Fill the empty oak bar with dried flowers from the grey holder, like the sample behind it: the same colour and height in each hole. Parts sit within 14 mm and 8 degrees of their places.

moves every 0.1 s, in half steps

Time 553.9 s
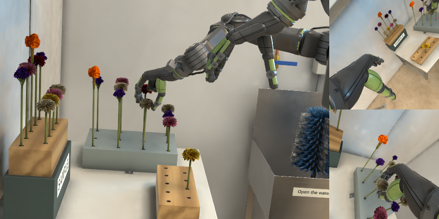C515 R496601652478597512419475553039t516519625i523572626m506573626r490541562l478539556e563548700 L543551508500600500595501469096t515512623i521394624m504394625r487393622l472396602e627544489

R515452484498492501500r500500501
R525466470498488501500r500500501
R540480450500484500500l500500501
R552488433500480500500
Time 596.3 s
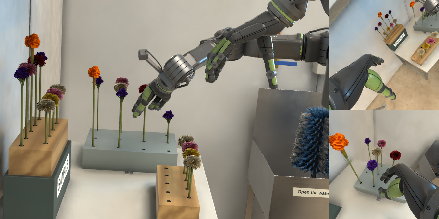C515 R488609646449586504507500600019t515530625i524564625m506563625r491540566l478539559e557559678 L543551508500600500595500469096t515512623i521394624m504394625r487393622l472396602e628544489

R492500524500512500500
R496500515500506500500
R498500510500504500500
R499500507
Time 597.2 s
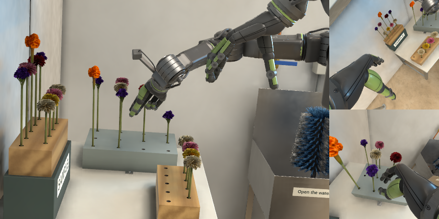C515 R486610650449586507514500599019t515530625i524564625m506563625r491540566l478539559e557559677 L543551508500600500595501469096t515512623i521394624m504394625r487393622l472396602e628544489

R477502513
R473504513499500503500
R473504513t500501500i500499500m500501500
R474502510t501505499i500498500m500499500r500500499
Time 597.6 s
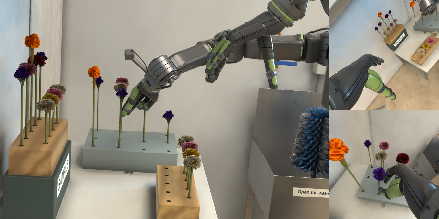C515 R479611652448585507514501599018t515530625i524564625m506564625r491540566l478539559e556560675 L543551508500600500595500469096t515512623i521394624m504394625r487393622l472396602e628544489

R477498507t500502500i500497500m500498500r499500500
R485498505501500502500t500504499
R493498503t500499500i500499500m500501500r500500501
Rt500499500m500499500
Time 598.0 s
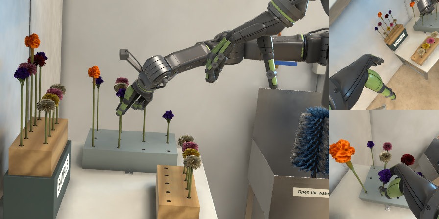C515 R476611653447585507514500599014t515533624i524561625m506563625r490540566l478539559e556561671 L543551508500600500595501469096t515512623i521394624m504394625r487393622l472396602e628544489

Rl501500501
Rt500504500i500495500m500496500
Rm500496500
Ri500495500m500496500
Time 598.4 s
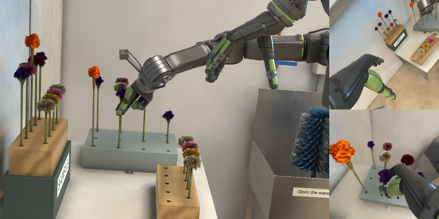C515 R476611653447585507514500599007t515536624i524557625m506558625r490540566l479539560e556560671 L543551508500600500595501469096t515512623i521394624m504394625r487393622l472396602e628544489

Rt500503500i500495500m500496500
Rt500503500i500495500m500496500
Rt500503500i500495499m500495500
Rt500504500m500495500
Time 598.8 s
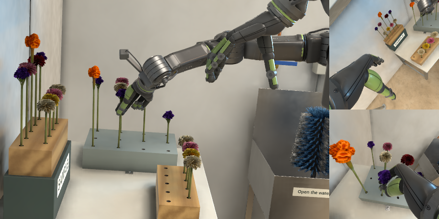C515 R476611653447585507514500599000t515538624i524551625m507554626r490540566l479539560e556560671 L543551508500600500595501469096t515512623i521394624m504394625r487393622l472396602e628544489

Rt500503499m500499499r500500499l500500499
Rt500507497i499498499m499498498r500500497l500500497
hold
Rt500506498i499497499m500496498r500500497l501500497
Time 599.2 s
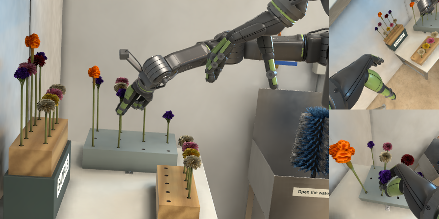C515 R476611653447585507514500599000t516539624i523550624m506554625r490540564l479539557e556560671 L543551508500600500595501469096t515512623i521394624m504394625r487393622l472396602e628544489

R503494501t500505499i500498500r500500497
R503474501t500503499m500497499r500500497l500500498
R501452502t500503499i500499500r500501498l500501498
R502438504t500502500m499498500l500501499
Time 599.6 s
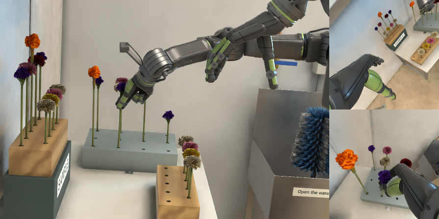C515 R476604653447585507514500599000t515538624i524549625m506554625r491540560l479540554e556558672 L543551508500600500595500469096t515512623i521394624m504394625r487393622l472396602e628544489

R502430504i499500500r499501500l500500501
R504438503500494500500r499501501
R504452500500486500500t500502499m500499499r500500502l500500502
R506466495500482500500
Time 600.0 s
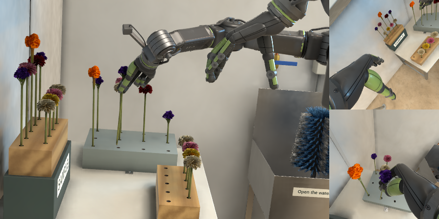C515 R476593652447585505509500600000t515538625i523550625m506554626r490541561l479540556e556551675 L543551508500600500595501469096t515512623i521394624m504394625r487393622l472396602e628544489

R508474489500482500500i501500500r500500502
R511480481500480500500
R516482472500476500500l500499501
R520486459502470499500t499501500
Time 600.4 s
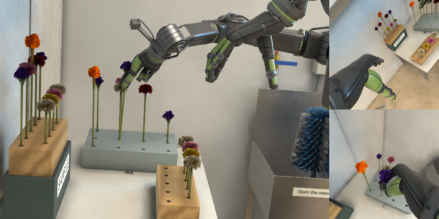C515 R479588646447585495490500600000t515538624i524550625m506554625r490541563l478539557e557548680 L543551508500600500595500469096t515512623i521394624m504394625r487393622l472396602e628544489

R525488450502466499500
R529490441500464500500
R530492437500462500500
R530494434502462499500
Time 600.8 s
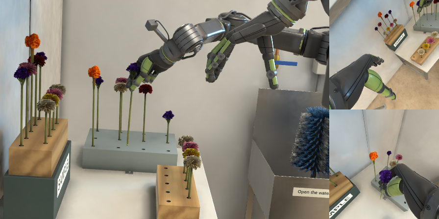C515 R485587632450585482463498593000t515538625i524550625m506554625r490541563l478539557e558546682 L543551508500600500595501469096t515512623i521394624m504394625r487393622l472396602e628544489

R531496432502462499500r500500501
R533500431500462500500
R531500432500462500500
R530500430500462500500
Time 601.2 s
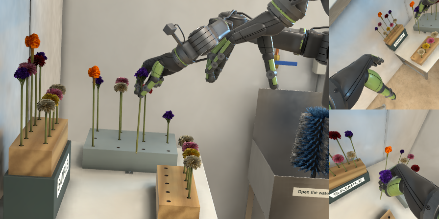C515 R491587618456585471441497581000t515538625i524550625m506554625r490541564l478539558e557546681 L543551508500600500595501469096t515512623i521394624m504394625r487393622l472396602e628544489

R531500427500462500500
R533502426501462502500
R534502428501462502500
R532502429500462500500
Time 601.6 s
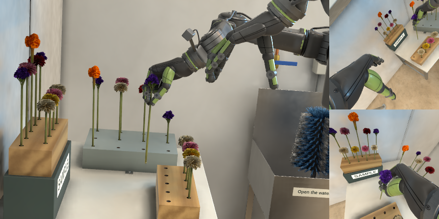C515 R498588601466585461420496560000t515538625i524550625m506554625r490541564l478539558e557546678 L543551508500600500595501469096t515512623i521394624m504394625r487393622l472396602e627544489

R531500427500462500500
R531502427501462502500
R531502427499462503500
R531500427499462503500
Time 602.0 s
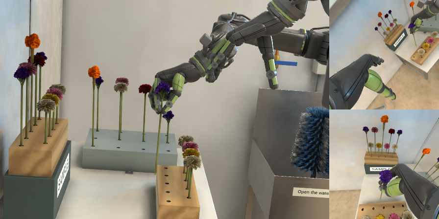C515 R506589582479585452405494532000t515538625i524550625m506554625r490541564l478539558e556547672 L543551508500600500595501469096t515512623i521394624m504394625r487393622l472396602e627544489

R531500427500464500500
R530500430500464500500
R530502432498466501500
R525504446498472501500
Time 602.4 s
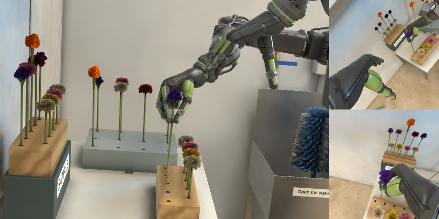C515 R512589567491586449401494508000t515538625i524550625m506554625r490541564l478539558e556548665 L543551508500600500595501469096t515512623i521394624m504394625r487393622l472396602e627544489

R517506461498478501500
R508508476498486501500
R504512489500494500500
R501510497500498500500
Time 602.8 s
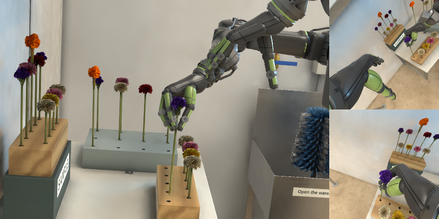C515 R515592560497586449400494497000t515538625i524550625m506554625r490541564l478539558e556550662 L543551508500600500595501469096t515512623i521394624m504394625r487393622l472396602e627544489

R501506502
hold
R502498504
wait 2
R503502505
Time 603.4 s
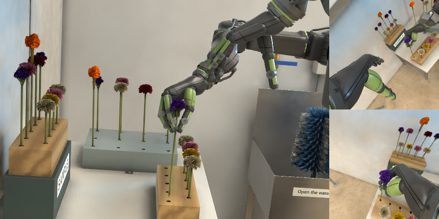C515 R514593560497586448400494497000t515538625i524550625m506554625r490541564l478539558e556551662 L543551508500600500595501469096t515512623i521394624m504394625r487393622l472396602e627544489

R505508506
R505510506
R502508504
R501510502
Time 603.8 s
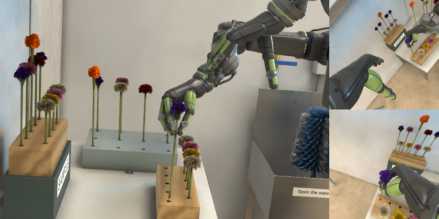C515 R515595561496585448400494497000t515538625i524550625m506554625r490541564l478539558e556552662 L543551508500600500595501469096t515512623i521394624m504394625r487393622l472396602e627544489

R500510500
R499508503
R502506504
R502502504
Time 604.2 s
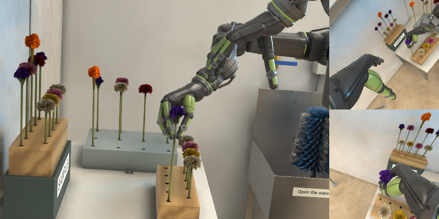C515 R514598561497586448400494497000t515538625i524550625m506554625r490541564l478539558e556553662 L543551508500600500595501469096t515512623i521394624m504394625r487393622l472396602e627544489

hold
hold
hold
R503506501
R504518500
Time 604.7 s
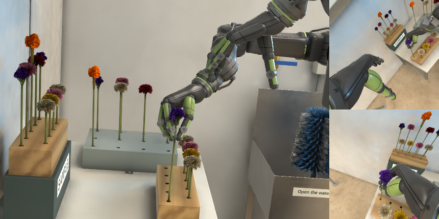C515 R514599561497586448400494497000t515538625i524550625m506554625r490541564l478539558e556553662 L543551508499600500595501469096t515512623i521394624m504394625r487393622l472396602e627544489

R504530500502500499500
R503534501
R504538503
R504534503
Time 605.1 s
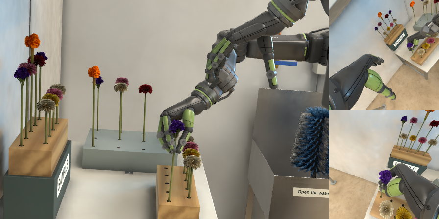C515 R515606560497586449400494497000t515538625i524550625m506554625r490541564l478539558e556558661 L543551508500600500595501469096t515512623i521394624m504394625r487393622l472396602e627544489

R504526503
R501516502m501500500
R501508502t500501500m500499500
Rt500499500i500501500m500501500
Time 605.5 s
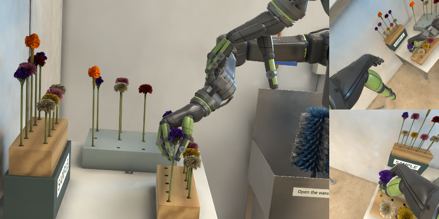C515 R515611560497586449400494497000t515538625i524550625m506555626r490541564l478539558e557560661 L543551508500600500595501469096t515512623i521394624m504394625r487393622l472396602e627544489

Rt500496500i500504500m499503500
Rt500494500i500506500m500505500
Ri500510500m500506500r500500501l500500501
Rt500498500
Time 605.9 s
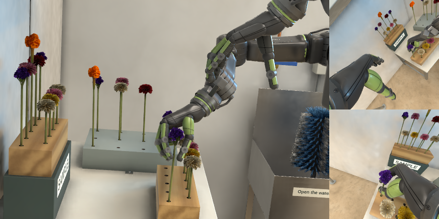C515 R515611560497586449400494497012t515532625i524558625m506560625r490541565l478539558e557560660 L543551508500600500595501469096t515512623i521394624m504394625r487393622l472396602e627544489

Rr500500501l501500502
R503496507t500498500i500505501m500503500
R503494525r500500501
R503490547t500498500i500502500
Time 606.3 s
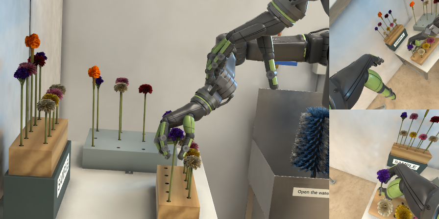C515 R515610564497586449400494497018t515531625i524564626m506564625r490541566l479539560e556560663 L543551508500600500595501469096t515512623i521394624m504394625r487393622l472396602e627544489

R503482565504500503500
R501476575506502504500t500495500i500505500m500505500
R492470584511506504500t500483500i500517500m500517500
R483468593513508505500t500484500i500516500
